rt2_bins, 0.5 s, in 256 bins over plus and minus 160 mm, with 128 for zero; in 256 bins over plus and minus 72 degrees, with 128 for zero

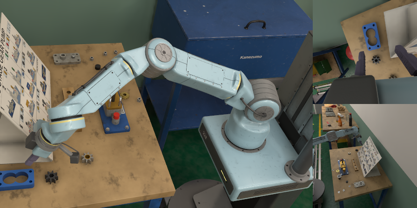R 804 85 136, 48 -6 -87, -12 -99 0, 64. Camera 821 788 1071, -32 -65 -69, -94 28 17

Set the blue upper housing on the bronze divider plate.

0 141 132 66 127 127 134 28
